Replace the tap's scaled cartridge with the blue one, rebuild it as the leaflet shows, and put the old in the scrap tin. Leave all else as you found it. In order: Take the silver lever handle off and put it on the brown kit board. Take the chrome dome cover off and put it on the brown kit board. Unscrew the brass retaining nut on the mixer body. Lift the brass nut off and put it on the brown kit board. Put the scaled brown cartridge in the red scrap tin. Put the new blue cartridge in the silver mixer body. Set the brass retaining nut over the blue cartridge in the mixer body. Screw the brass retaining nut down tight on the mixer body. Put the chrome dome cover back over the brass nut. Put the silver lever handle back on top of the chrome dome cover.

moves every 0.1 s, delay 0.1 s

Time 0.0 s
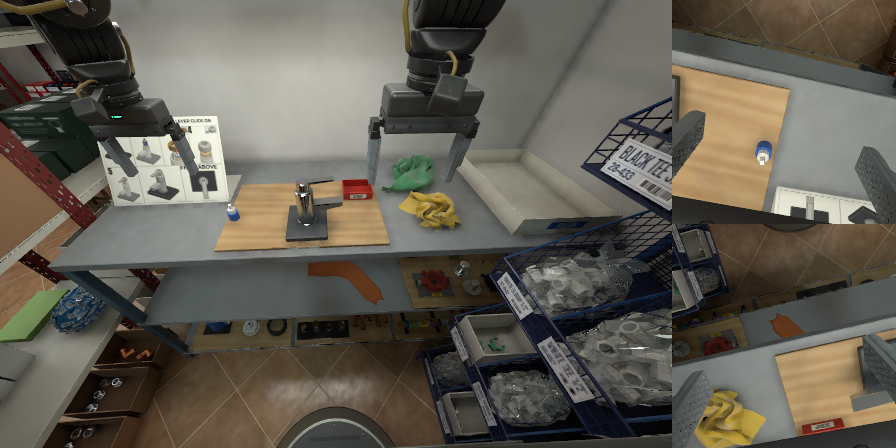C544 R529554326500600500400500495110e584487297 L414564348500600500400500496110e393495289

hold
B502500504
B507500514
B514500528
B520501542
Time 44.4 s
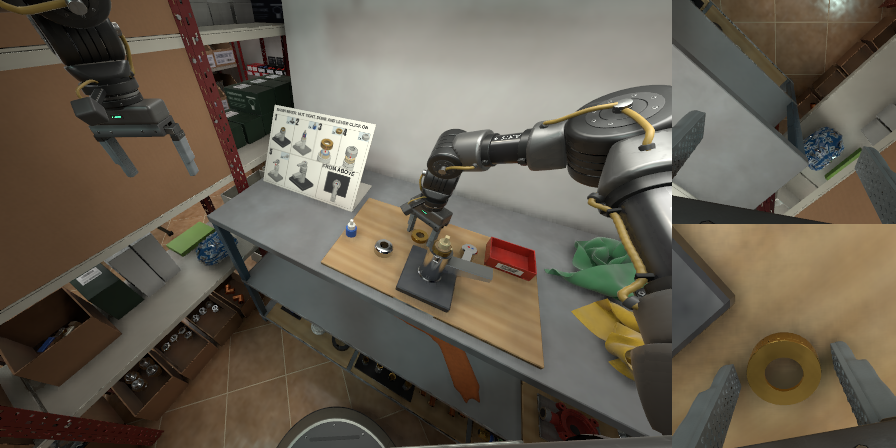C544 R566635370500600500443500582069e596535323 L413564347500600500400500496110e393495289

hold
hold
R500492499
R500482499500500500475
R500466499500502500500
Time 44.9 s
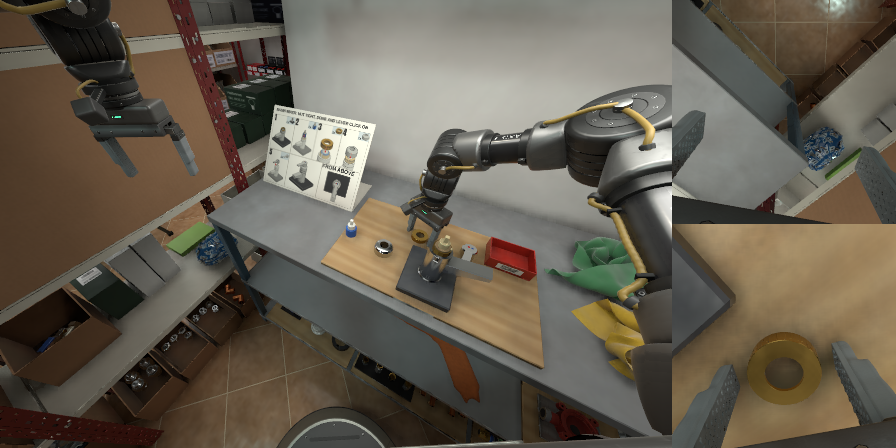C544 R566634369500600500443500582069e596535323 L413564347500600500400500496110e393495289

R499455497500504500500
R499448492500507500500
R499448487500509500500e505465484
R498450482500510500500
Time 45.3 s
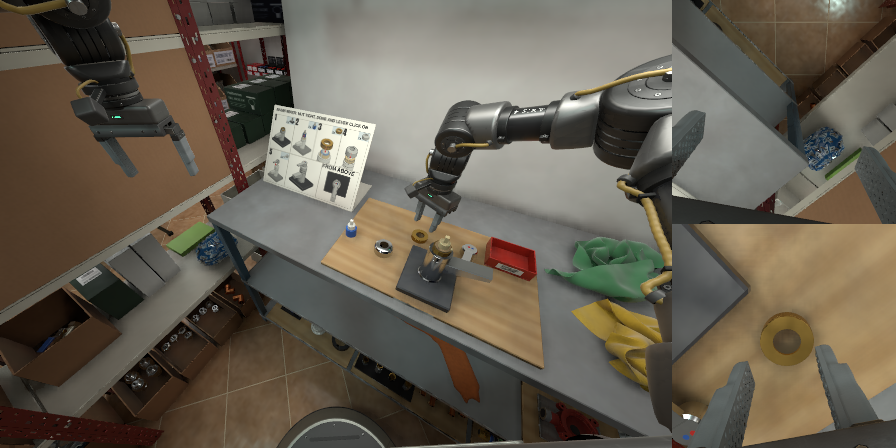C544 R565615367500600500448500586044e598521317 L413564347500600500400500496110e393495289

R498452477499510500500
R497456469499510500500
R496461463499510500500
R495469457499510500500
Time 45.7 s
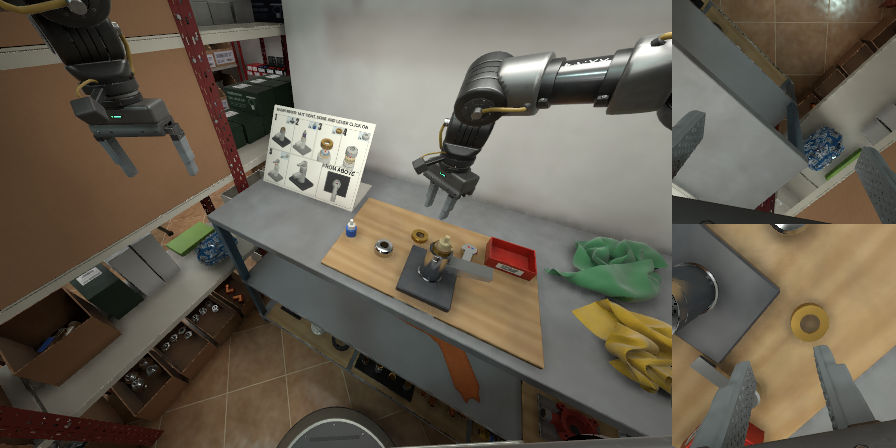C544 R564596357500600501461499592044e604510309 L413564347500600500400500496110e393495289

R495477453499510500500
R495488455499510500500
R496496461500510500500e513490484
R497503473499508500500e507491488
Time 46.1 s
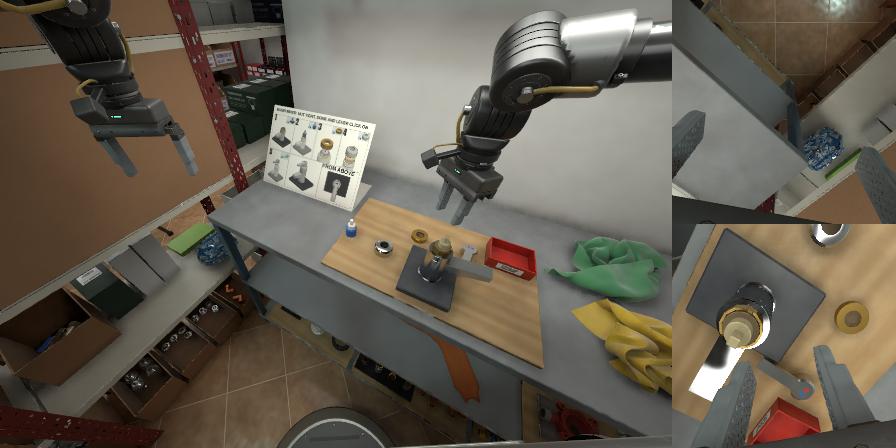C544 R562588340500600501474499597044e611505301 L413564348500600500400500496110e393495289

R498507483499506500500e503494493
R499506492
hold
R500500499
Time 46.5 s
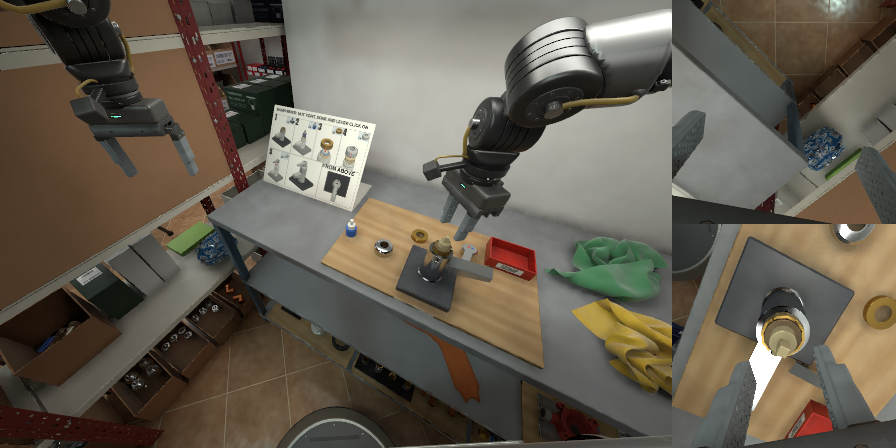C544 R562589333500600500481500598044e611503299 L413564347500600500400500496110e393495289

hold
hold
R500506500
R500513500
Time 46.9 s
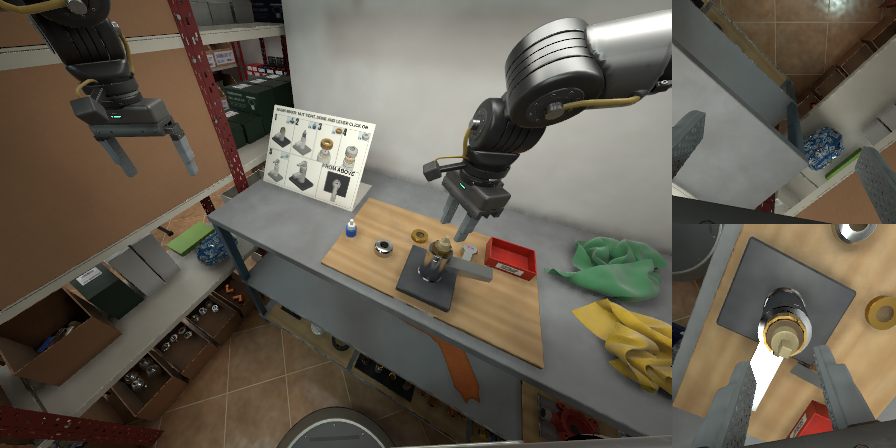C544 R562590333500600500481500598044e611503299 L413564347500600500400500496110e393495289

R500519500
R500519500
R500518500
R500515500
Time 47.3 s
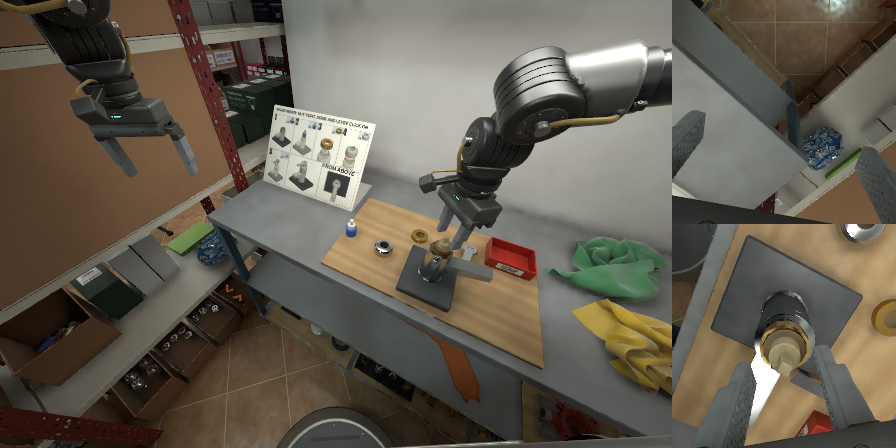C544 R562598333500600500481500598044e612508303 L413564347500600500400500496110e393495289

R500511500
R500506500
R500503500
hold
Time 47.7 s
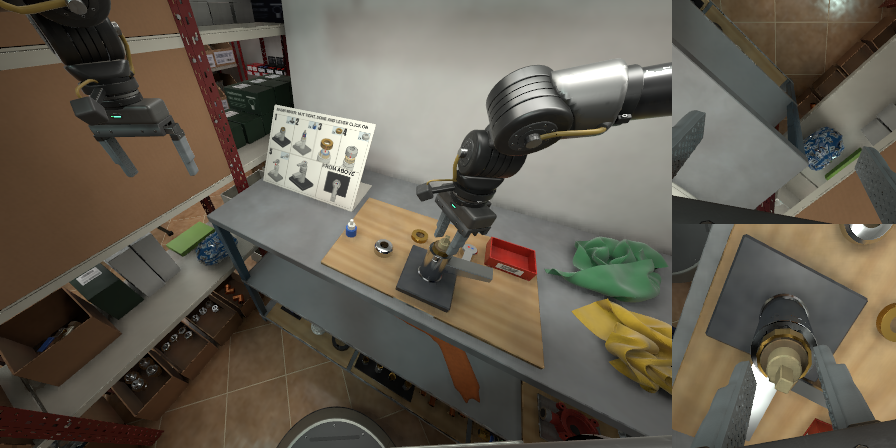C544 R562601333500600500481500598044e612510304 L413564347500600500400500496110e393495289

hold
R500499499500500500468
hold
R500500500
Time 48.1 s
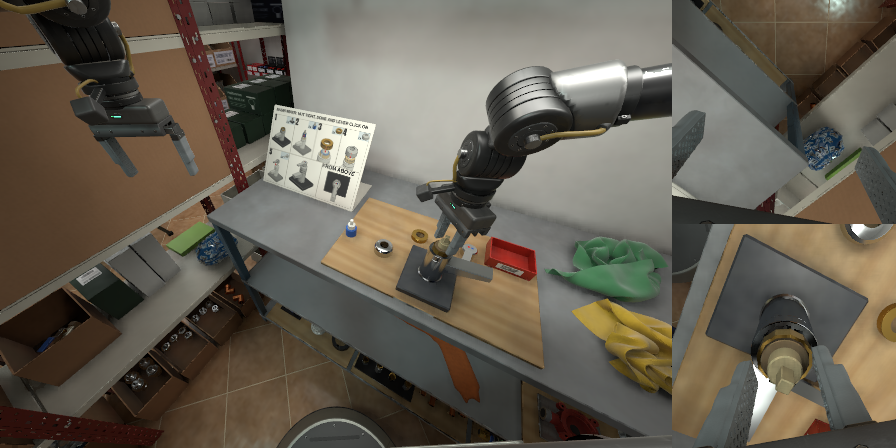C544 R562601333500600500481500598034e612510304 L413564347500600500400500496110e393495289

hold
hold
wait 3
R500493500
R500486500
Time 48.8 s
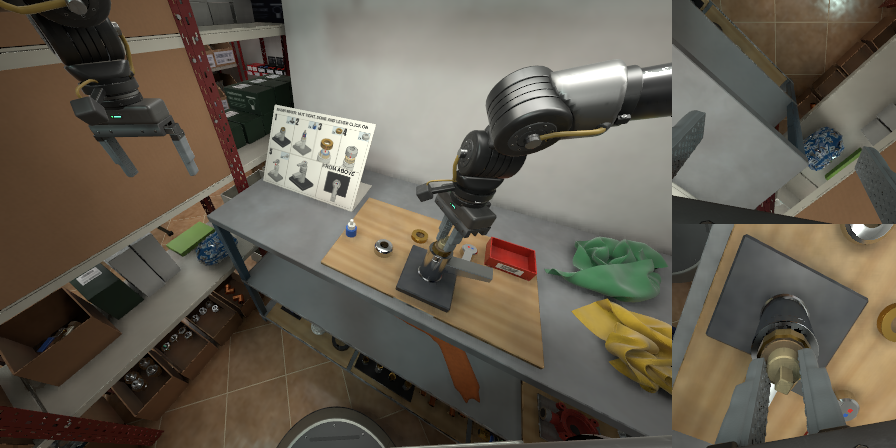C544 R562601333500600500481500598022e612510304 L413564347500600500400500496110e393495289

R500478500
R502474500e500484488
R512477502e506487486
R525485505e514494485
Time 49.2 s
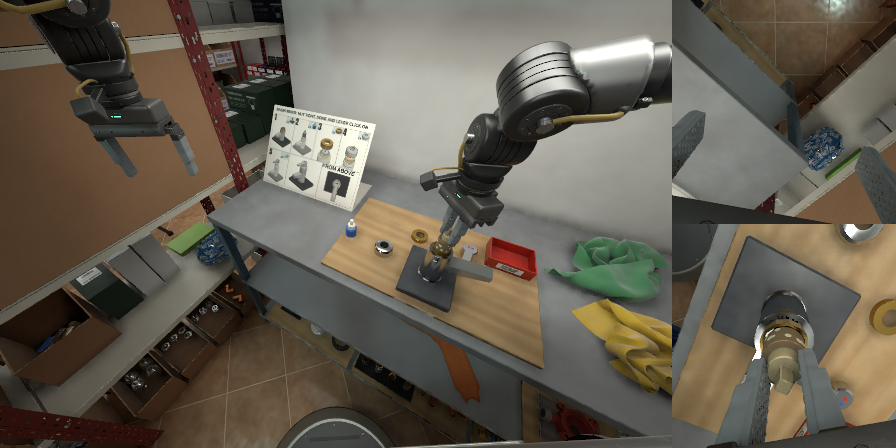C544 R562593333500600500481500598022e612506301 L413564347500600500400500496110e393495289

R539494508500501500500e522503485
R549500510e526508484
R553504511e526511484
R553507510e523512486
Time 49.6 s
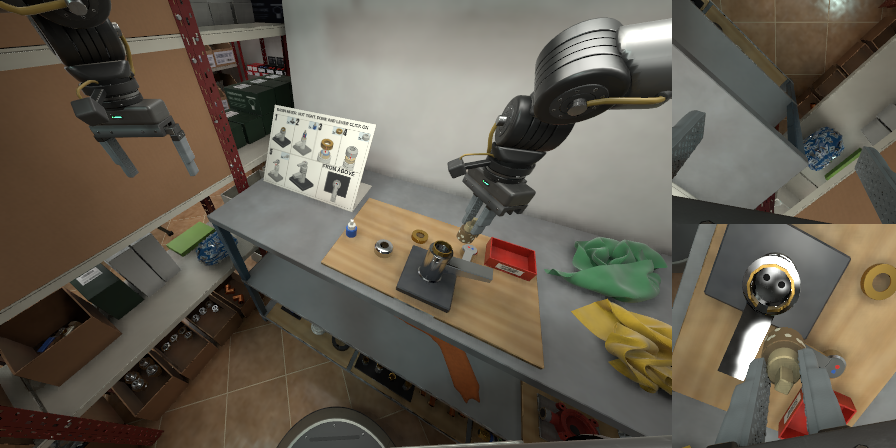C544 R576590336500600500482500598022e620506294 L413564347500600500400500496110e393495289

R552510510e521513488
R551512510e519514490
R550516510e517515492
R550519510e515516495
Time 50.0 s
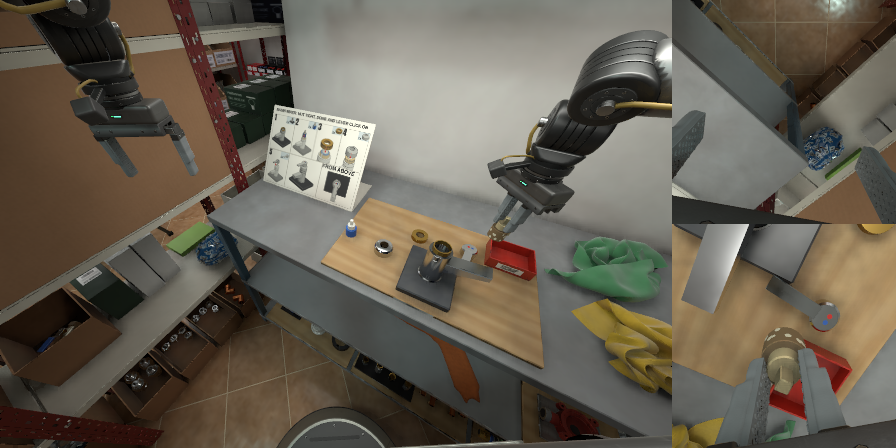C544 R597593340499600500482500598022e629511289 L413564347500600500400500496110e393495289

R547524510e513517497
R543528509
R533530507
R523529505500501500500
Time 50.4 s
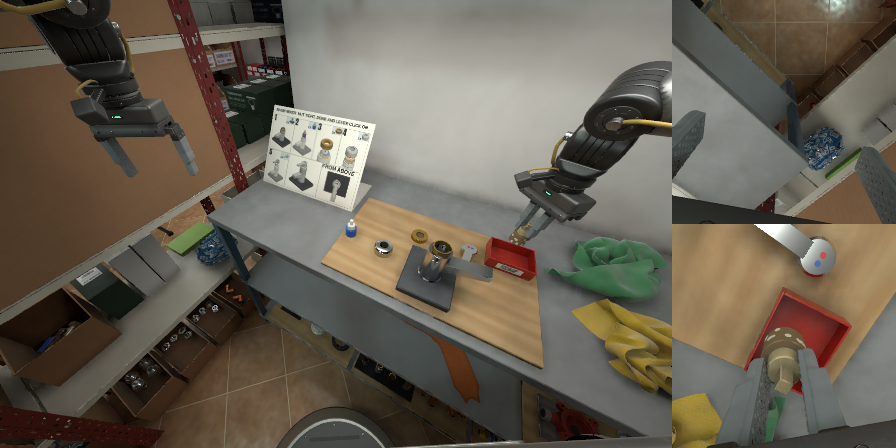C544 R618604345500600500482500598022e635520288 L413564347500600500400500496110e393495289

R512525503
R505518501
R501509500
R500503500
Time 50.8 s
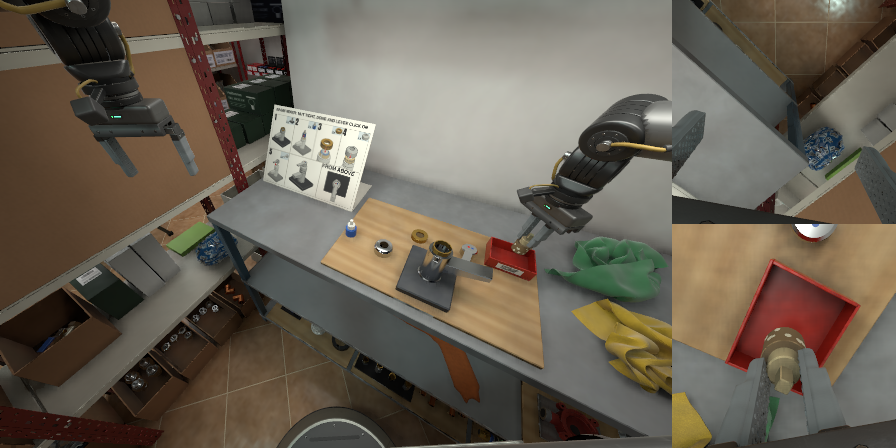C544 R622613346499600499483500598022e636524289 L413564347500600500400500496110e393495289

hold
hold
hold
R499505500e503507500
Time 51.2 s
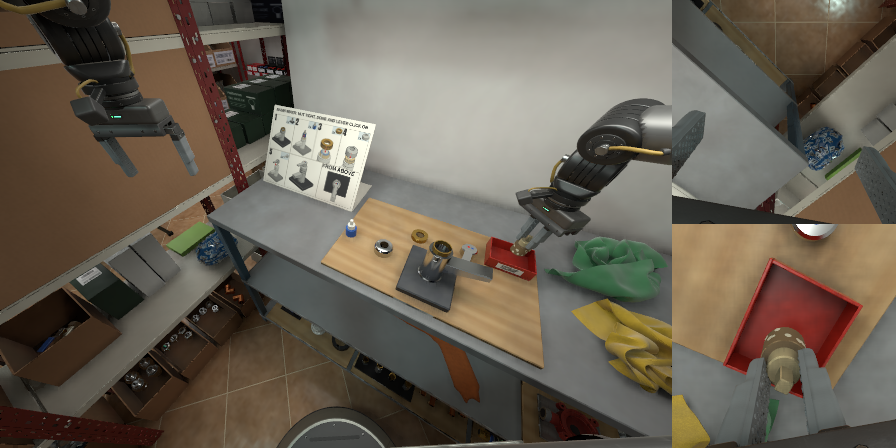C544 R623614346500600500483500598022e637525289 L413564347500600500400500496110e393495289

R499511500e504512502
R500518500e505518503
R500521500e503515503
R500520499
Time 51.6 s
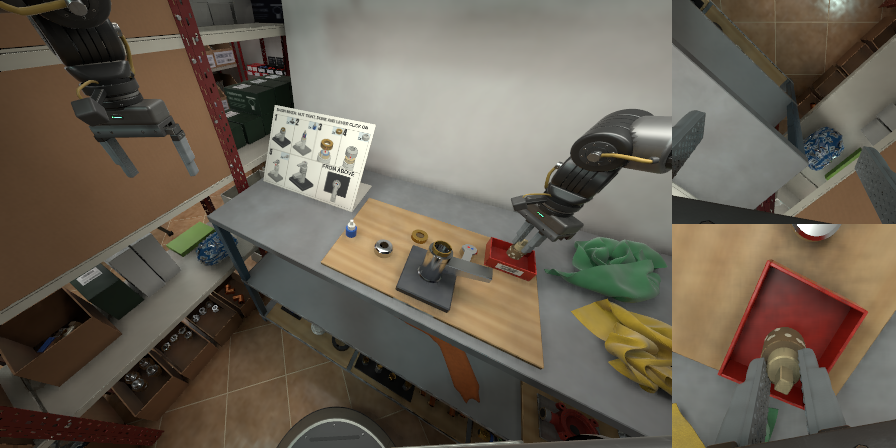C544 R622620346500600500483500599022e638531290 L413564347500600500400500496110e393495289

R500515500
R500510500
R500506499e502508501
R500503499e503509500
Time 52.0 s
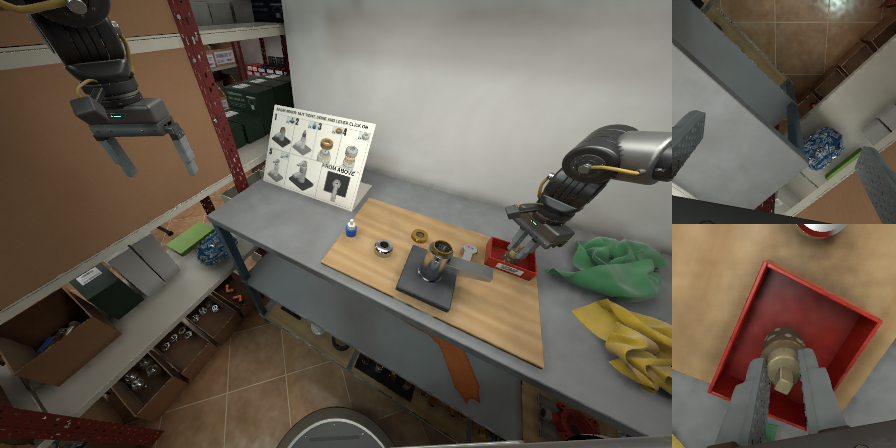C544 R623625346500600500483500599022e638533291 L413564347500600500400500496110e393495289

R500502500500500500521e503507499
hold
hold
hold
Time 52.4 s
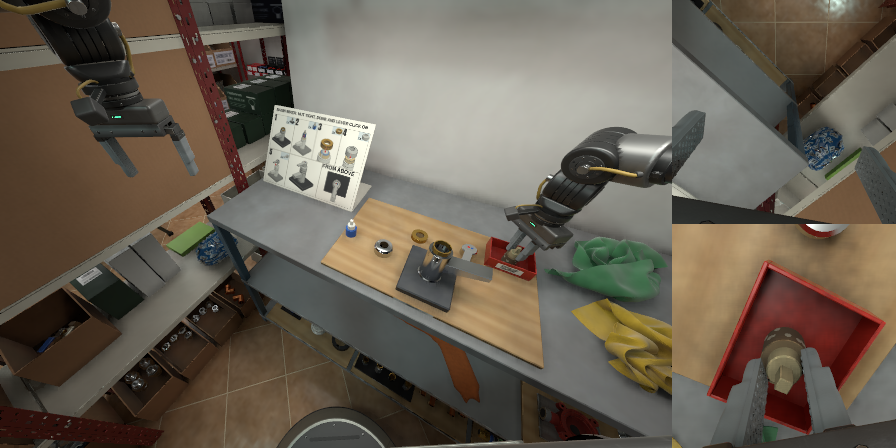C544 R622626346500600500483500599041e639535291 L413564347500600500400500496110e393495289

hold
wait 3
R500495500
R500489500
R500481500
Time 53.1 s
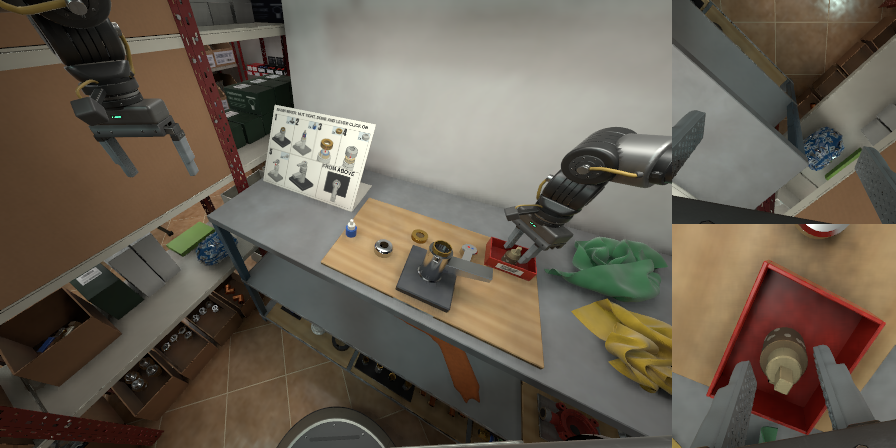C544 R622625346500600500483500599043e639535291 L413564347500600500400500496110e393495289

R497478500
R487478503
R473480507
R459484510
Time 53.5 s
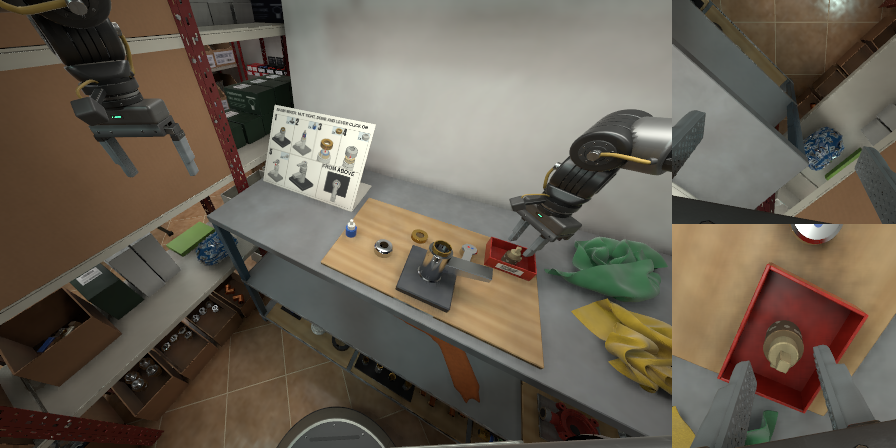C544 R621617346499600500483500598043e638531291 L413564348500600500400500496110e393495289

R449488513
R443492514
R442494514500500500500e467489528
R443495514
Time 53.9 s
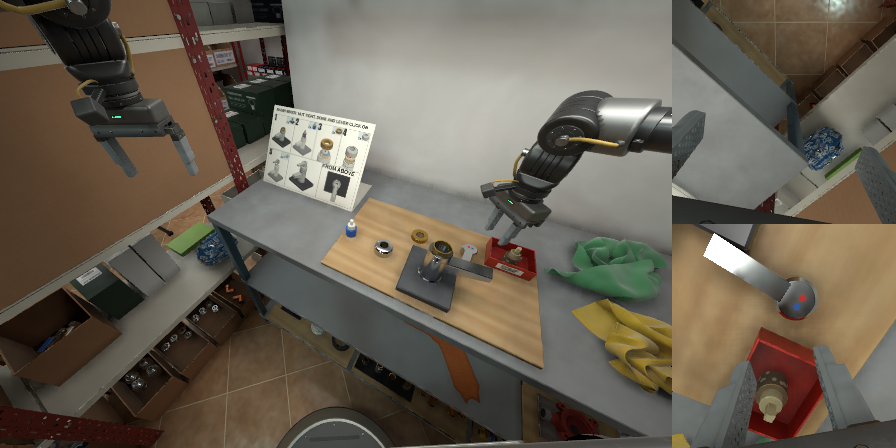C544 R599612352500600500483500599043e626526302 L413564347500600500400500496110e393495289

R443496514
R442498514
R442498515
R442499514
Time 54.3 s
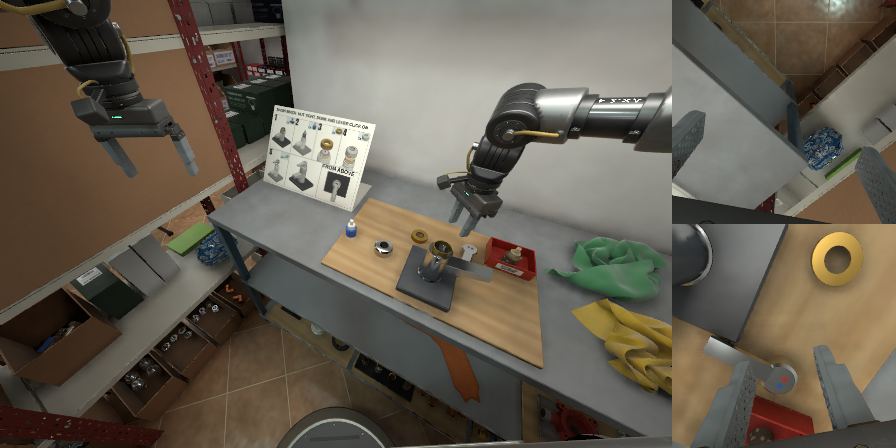C544 R579610357500600500483500598043e615524310 L413564347500600500400500496110e393495289

R442499514
R443500514
R442500514
R443502514
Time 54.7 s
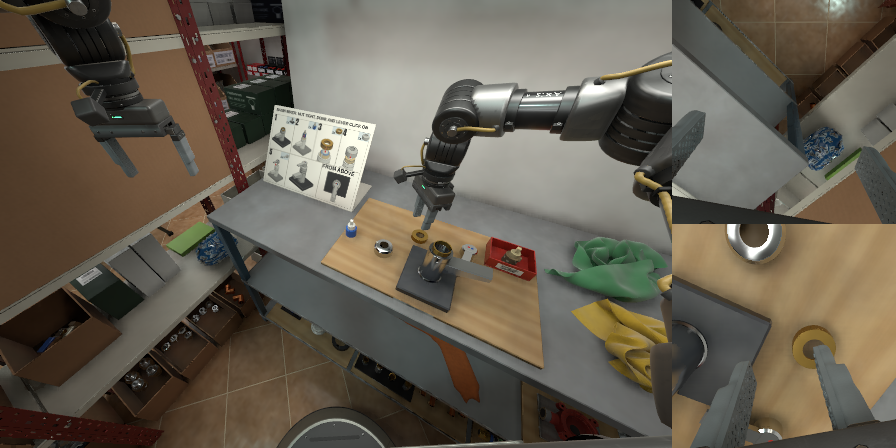C544 R552610363500600499483501599043e591525322 L413564347500600500400500496110e393495289

R443503514
R443504514501500500500
R444504514
R449505513
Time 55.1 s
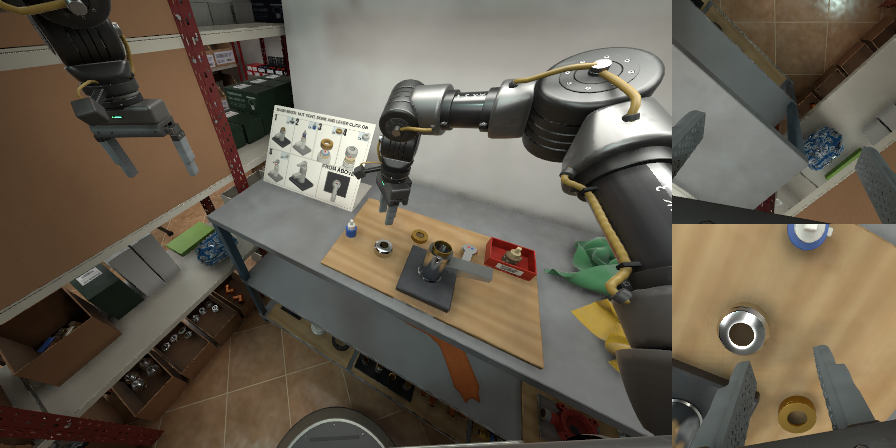C544 R532611368500600500483500599043e574527326 L413564347500600500400500496110e393495289

R457507511
R470509507
R482509504
R492506502
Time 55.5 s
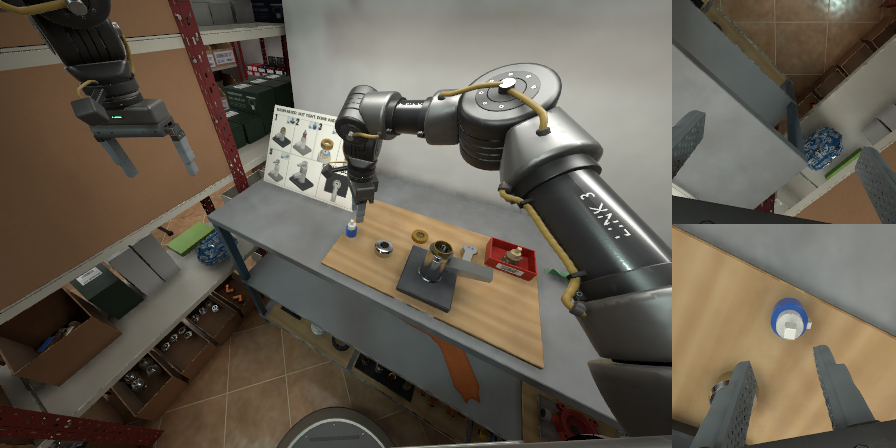C544 R514614372500600500483500599043e554531327 L413564347500600500400500496110e393495289

hold
hold
hold
hold
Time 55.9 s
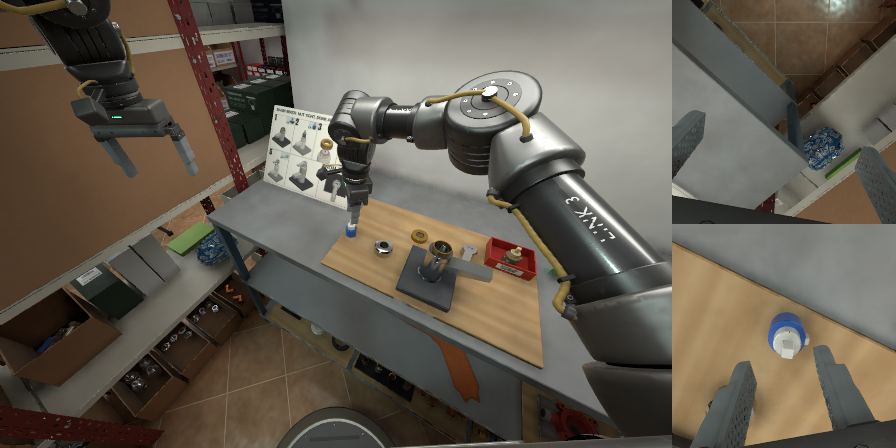C544 R512616373500600500483500599043e551533327 L413564347500600500400500496110e393495289

R500505501
R500512502
R500518501
R499519501
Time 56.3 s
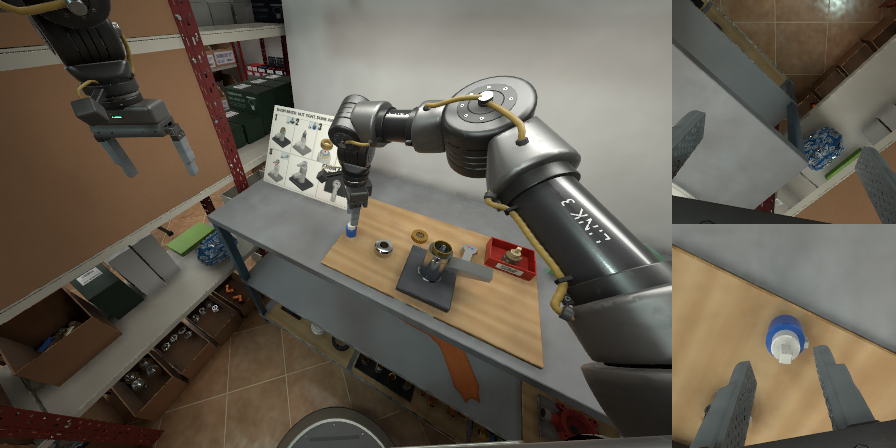C544 R512619373500600500483500599043e551534327 L413564347500600500400500496110e393495289

R499518501
R500515500
R501510500
R500505500
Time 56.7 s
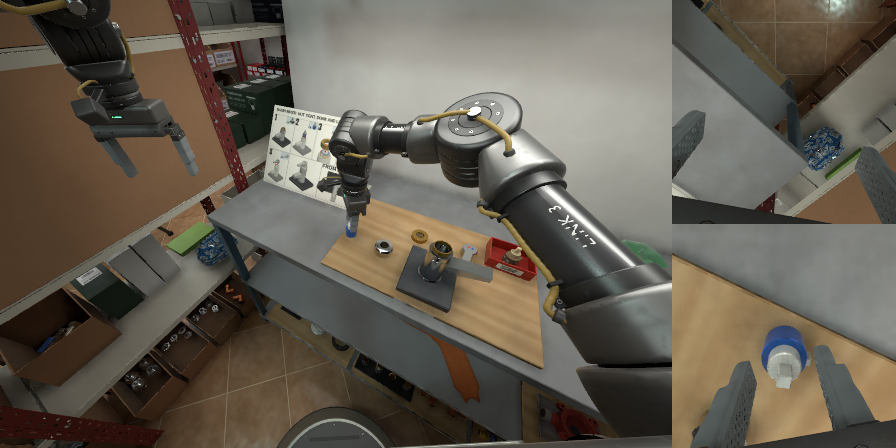C544 R512626373500600500483500598043e551539328 L413564347500600500400500496110e393495289

R500503500
hold
hold
R500499500500500500468
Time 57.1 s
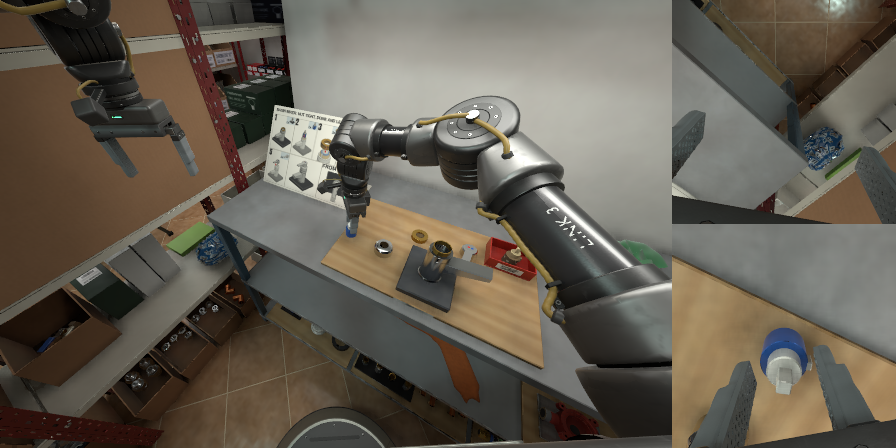C544 R512627374500600500483500598043e551540328 L413564347500600500400500496110e393495289

hold
hold
hold
hold
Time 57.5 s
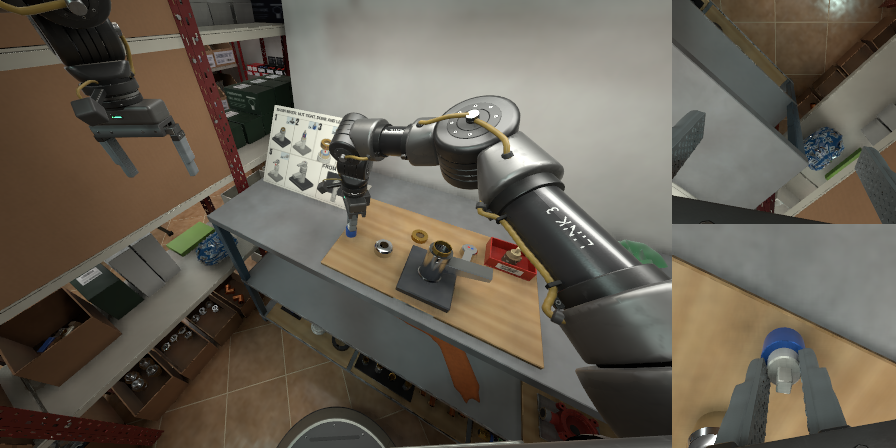C544 R512627374500600500483500598023e551540328 L413564347500600500400500496110e393495289

hold
R500490499
R501478499500501500500
R506463495500508500500
R514454489500518500500e520461492
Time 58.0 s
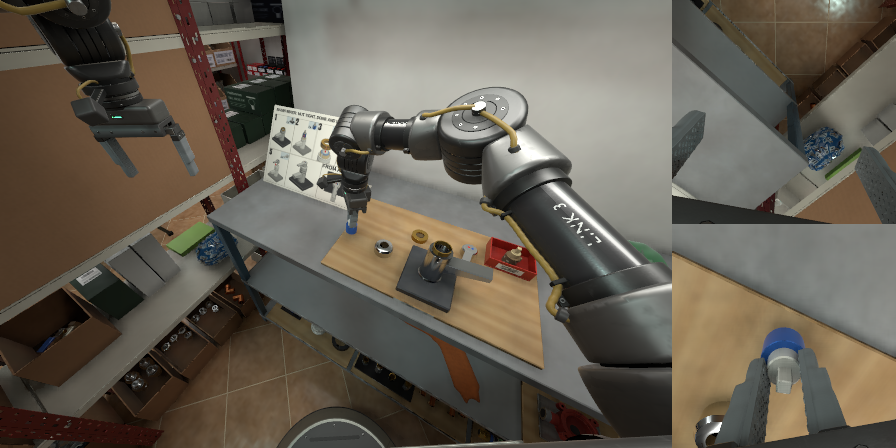C544 R513619373500600500487500599023e552534327 L413564347500600500400500496110e393495289

R524453481500529500500e533454489
R532458474499538500500e542456486
R537465469499543500500e549464485
R540470467499544500500e552470483
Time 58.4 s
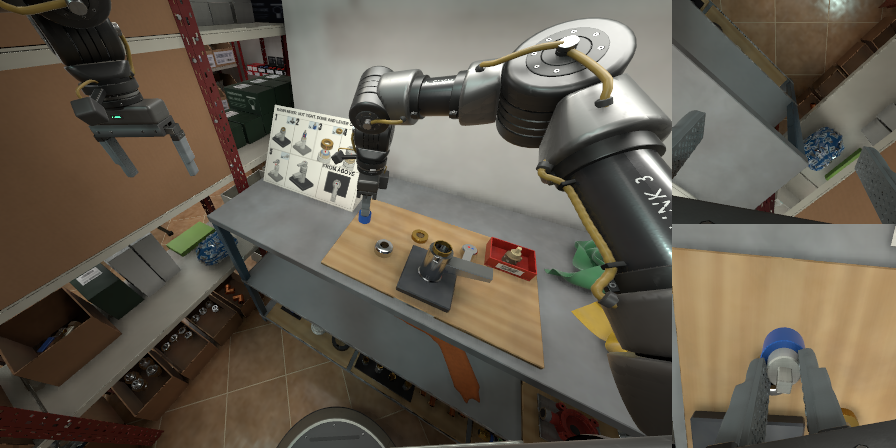C544 R522603365500600501527499596023e563521324 L413564347500600500400500496110e393495289

R542474466499544500500e552472480
R543478465499544500500e551477478
R544481464500544500500e549478474
R545483463500544500500e549483472
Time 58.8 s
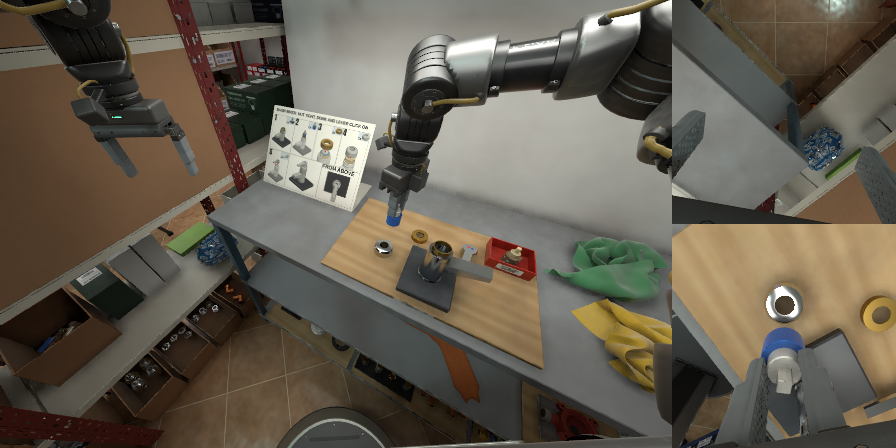C544 R541592350500600501582500558023e589507313 L413564347500600500400500496110e393495289

R545486463499544500500e549490473
R543491465499543500500e545493473
R536498470499536500500e535493475
R528504477499527499500e527498481
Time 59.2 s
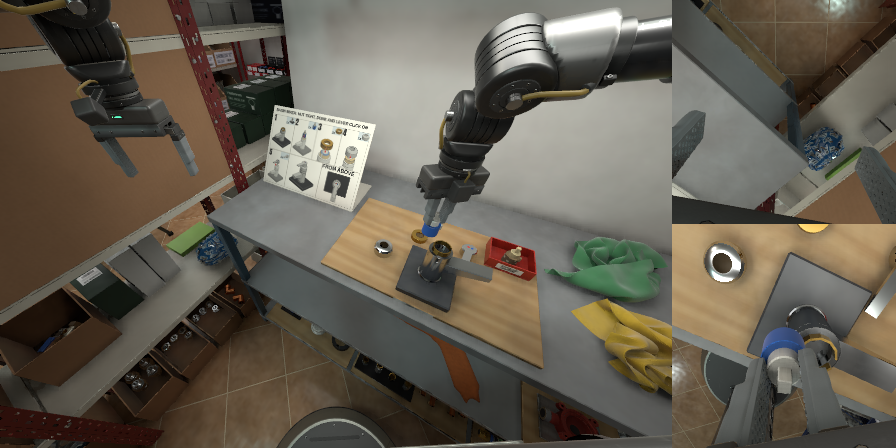C544 R557589336500600501600500504023e607504302 L413564347500600500400500496110e392495289

R516508487499515499500e515503492
R506508495
hold
R499502500
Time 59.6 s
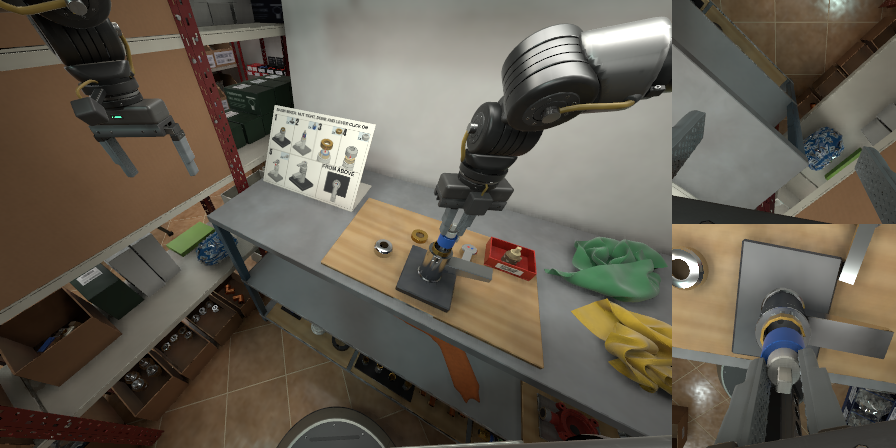C544 R562591333500600500600500491023e611504300 L413564347500600500400500496110e393495289

hold
hold
hold
R500501501
R500503501
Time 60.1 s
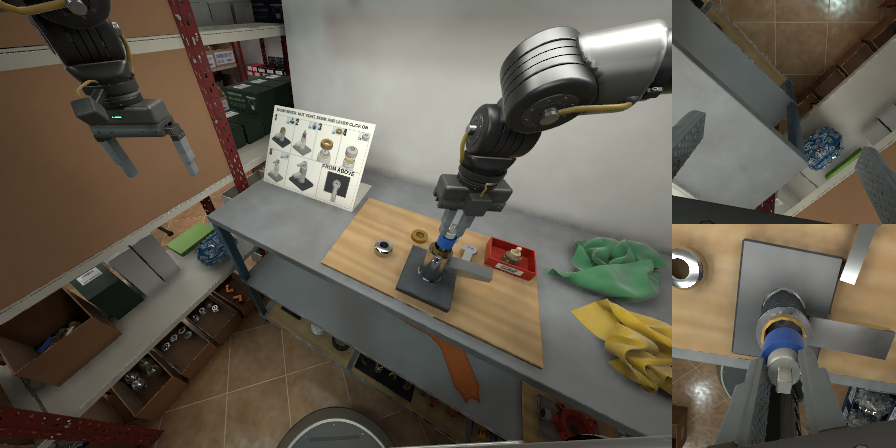C544 R561591333500600500600500491023e611505301 L413564347500600500400500496110e393495289

R500504500
R501505499
R501506499
R500506500
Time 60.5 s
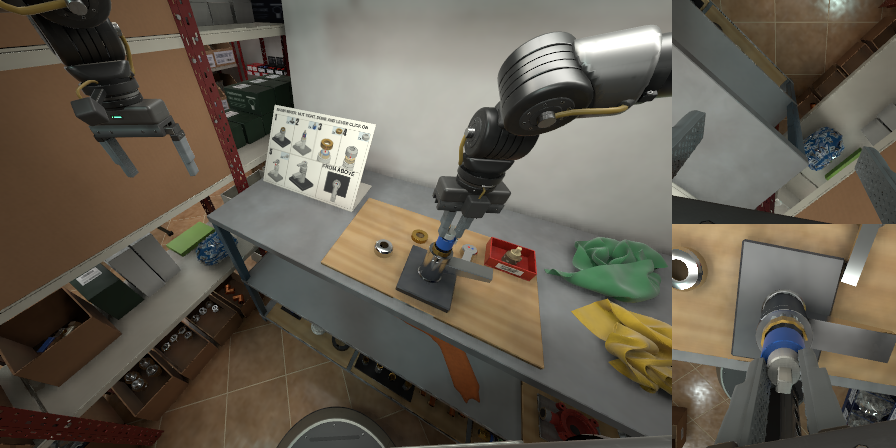C544 R562593333500600500600500491023e612506301 L413564347500600500400500496110e393495289

R500506500
R500505500
R500505500
R500505500
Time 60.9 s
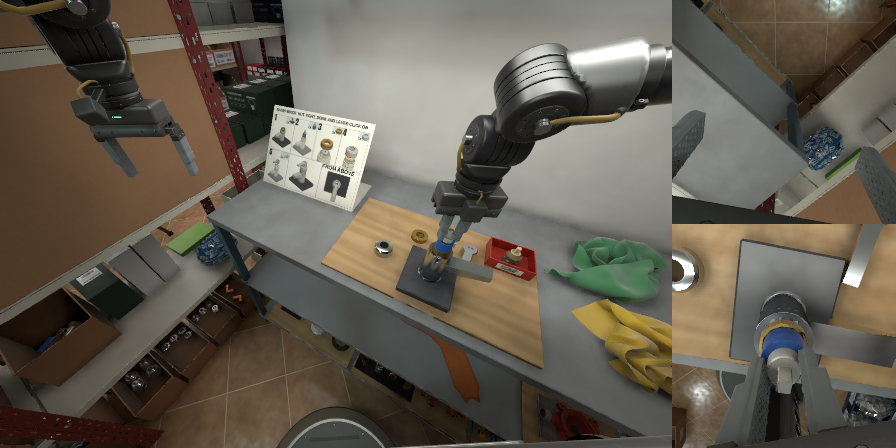C544 R562596333500600500600500491023e612507302 L413564347500600500400500496110e393495289

R500506500
R500506500
R500506500
R500505500
